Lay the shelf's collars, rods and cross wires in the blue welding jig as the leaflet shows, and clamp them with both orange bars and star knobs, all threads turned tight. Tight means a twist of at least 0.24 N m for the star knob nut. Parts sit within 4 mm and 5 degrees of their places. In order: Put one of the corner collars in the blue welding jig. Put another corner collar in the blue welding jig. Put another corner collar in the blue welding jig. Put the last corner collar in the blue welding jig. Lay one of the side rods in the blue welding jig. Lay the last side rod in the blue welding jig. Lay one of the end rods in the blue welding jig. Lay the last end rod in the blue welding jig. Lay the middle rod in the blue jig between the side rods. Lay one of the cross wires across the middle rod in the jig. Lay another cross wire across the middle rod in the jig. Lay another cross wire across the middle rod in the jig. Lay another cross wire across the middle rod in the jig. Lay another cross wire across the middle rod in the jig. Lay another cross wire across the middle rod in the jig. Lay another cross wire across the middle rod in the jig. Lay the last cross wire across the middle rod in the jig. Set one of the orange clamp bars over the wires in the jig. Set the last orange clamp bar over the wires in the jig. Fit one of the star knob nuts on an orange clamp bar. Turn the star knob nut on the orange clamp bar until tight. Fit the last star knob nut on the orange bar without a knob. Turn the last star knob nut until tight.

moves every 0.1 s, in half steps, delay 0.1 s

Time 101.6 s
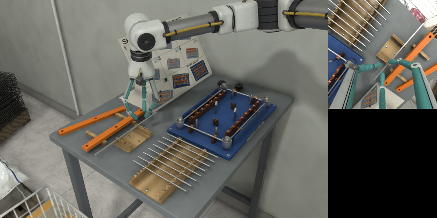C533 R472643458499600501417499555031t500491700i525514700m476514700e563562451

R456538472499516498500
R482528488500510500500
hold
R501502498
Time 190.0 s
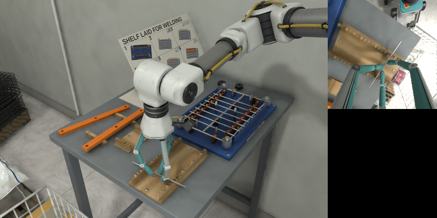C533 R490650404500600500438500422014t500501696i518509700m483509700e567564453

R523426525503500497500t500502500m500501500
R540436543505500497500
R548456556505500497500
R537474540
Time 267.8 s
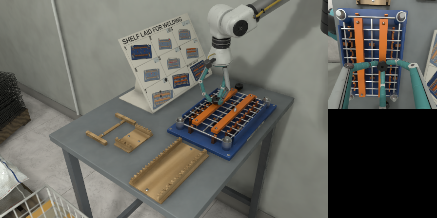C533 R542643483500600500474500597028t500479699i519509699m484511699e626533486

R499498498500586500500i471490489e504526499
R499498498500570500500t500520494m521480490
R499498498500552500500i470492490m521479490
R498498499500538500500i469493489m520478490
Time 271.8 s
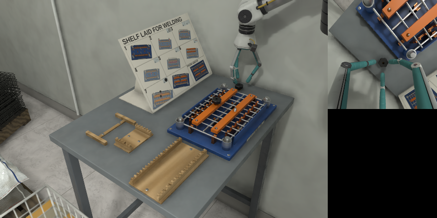C533 R575650533500600500407500536045t500471699i525514700m475515700e637531480

R492528492
R494530493
R499524496
R499516496
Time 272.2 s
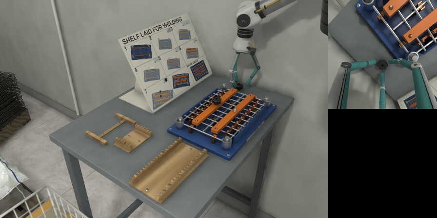C533 R574655533501600500405501532045t500471699i525514700m475515700e634533482

R499508496
hold
hold
hold
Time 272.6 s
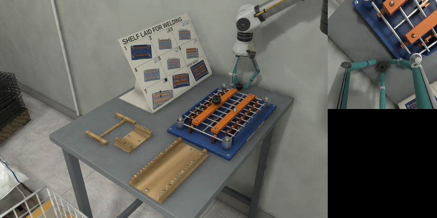C533 R574657532501600500405501532045t500471699i525514700m475515700e634534482

Rt500504501i496497501m504497501
Rt500503501i497498501m503497501
Rt500503501i497498501m503498501
Rt500503501i496498501m504498501
Rt500503501i496498501m504498501
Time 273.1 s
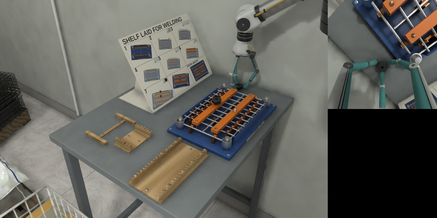C533 R574657533501600500405501532036t500475701i521512701m479512701e634534482

Rt500504500i495497500m505497500
Rt500505500i494497500m506496500
Rt500505500i493497499m506496499
R499498498
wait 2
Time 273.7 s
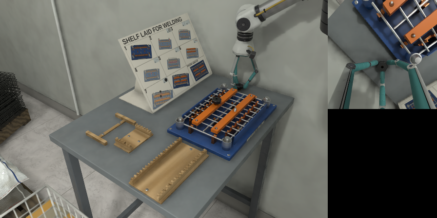C533 R574657533501600500405501532032t500478702i519511702m481511702e634534482

hold
R499478498
R499454498
R499418496e517474487
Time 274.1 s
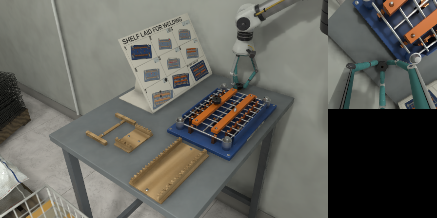C533 R574654533501600500405501532032t500477702i519511702m481511702e635532481

R498396494
R499398496
R499418496500500500500
R499450496
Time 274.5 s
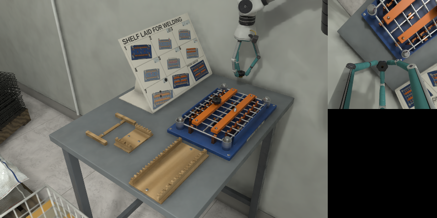C533 R574638533500600500405500532032t500477702i519511702m481511702e639526478

hold
hold
hold
hold
B499501500
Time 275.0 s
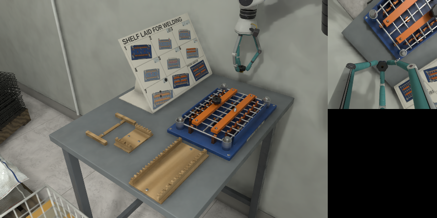C533 R574635532500600500405500533032t500477702i519511702m481511702e639524477

B495508500
R499496498 B488521499
B482531499
B482532499
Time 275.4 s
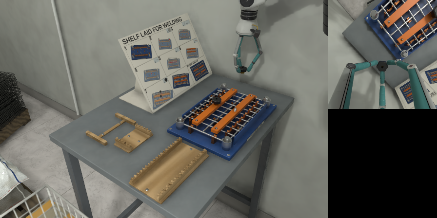C533 R578637530501600499405501533032t500477702i519511702m481511702e646524471

B487523499
hold
hold
hold
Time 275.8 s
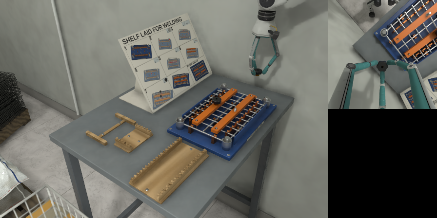C533 R586633519500600501406500533032t500477702i519511702m481511702e650525467

hold
hold
hold
hold
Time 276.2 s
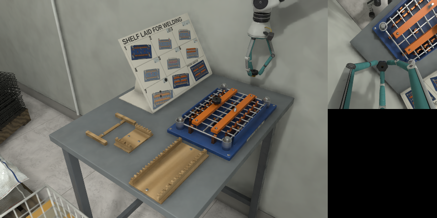C533 R585636524500600499406501533032t500477702i519511702m481511702e650524468

hold
hold
hold
hold
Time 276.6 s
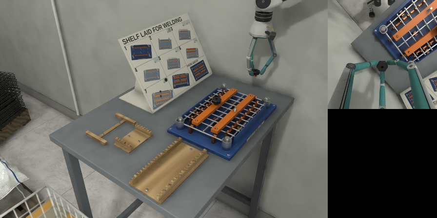C533 R585635522500600500406500533032t500477702i519511702m481511702e650524467

R489498480500478500500
R480498462500454500500
R469500444500426500500
R467500438500408500500e497504503
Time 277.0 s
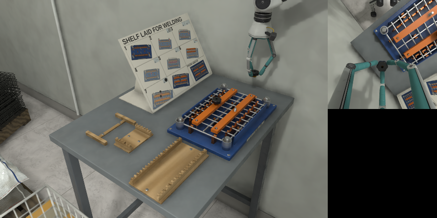C533 R583635519500600500402500518032t500477702i519511702m481511702e650523467

R467502438500396500500e493508506
R468500442500392500500e493508506
R471502445500392500500e491504506
R470500450500392500500e491502506
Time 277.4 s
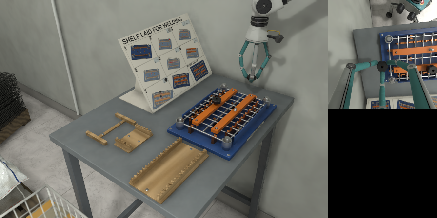C533 R578636509500600500409500458032t500477702i519511702m481511702e651523466

R473500451500394500500e489500507
R473500453498394501500e486502510
R475500453498394501500e484502510
R476500455500392500500e482504511
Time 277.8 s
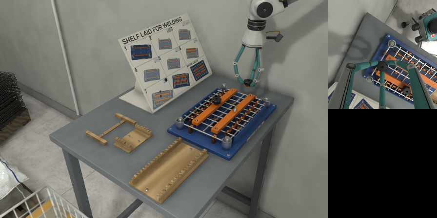C533 R573636501500600500451500413032t500477702i519511702m481511702e650523467

R476500455500392500500e480502511
R476500455500392500500e480498511
R473500453500392500500e478498512
R474502455500392500500e478498512
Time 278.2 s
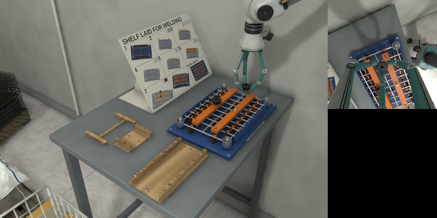C533 R569637494500600500514500401032t500477702i519511702m481511702e648522468

R473502453500392500500e476498512
R475500453500394500500e476496512
R472500449500392500500e474494513
R472500447500392500500e473500515
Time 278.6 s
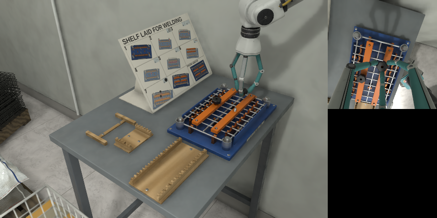C533 R565637487500600500570500429032t500477702i519511702m481511702e644521470

R468502442498392501500e467498517
R468502440498396501500e465498517
R468502440500406500500e459498517
R469502444500422500500e467502517
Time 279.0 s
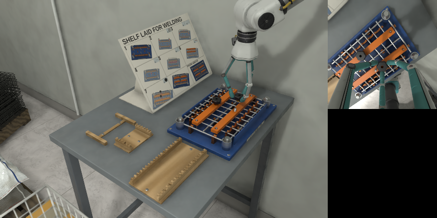C533 R559638477500600500599500484032t500477702i519511702m481511702e639520472

R479500460501450502500e474504511
hold
R498498492
hold
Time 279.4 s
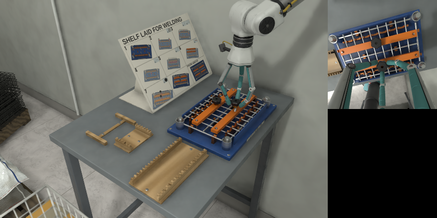C533 R556638471500600500599500513032t500477702i519511702m481511702e637520473

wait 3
R501498498
hold
hold
R501500498499500498500
R501502496
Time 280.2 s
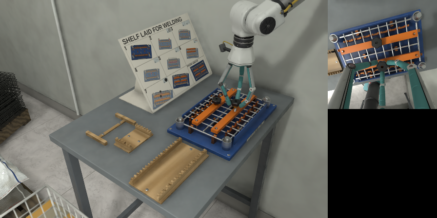C533 R556638471500600500599500512032t500477702i519511702m481511702e637520473

R501504496
R501506496
R501508498502500499500
R501510498
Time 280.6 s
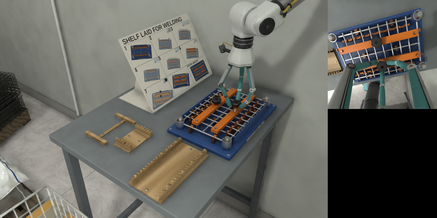C533 R556639471500600499599500513032t500477702i519511702m481511702e636520474

R501512498
R501510498
R499506498
hold
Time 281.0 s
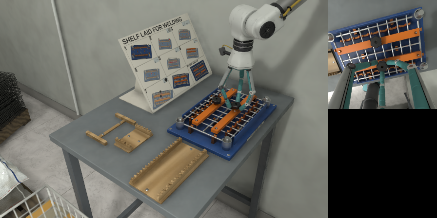C533 R556642471500600500599500513032t500477702i519511702m481511702e635520474

hold
R501500498500526500500e501512502
R501500498500558500500
R501500498500596500500e509526502
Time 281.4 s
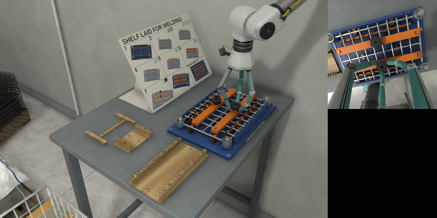C533 R556642471500600500600500505032t500477702i519510702m481511702e635521474

R501500498500622500500e511530501
R501500498500638500500e513534501
R501498498502644499500e511532501
R499498498502644499500e511534501
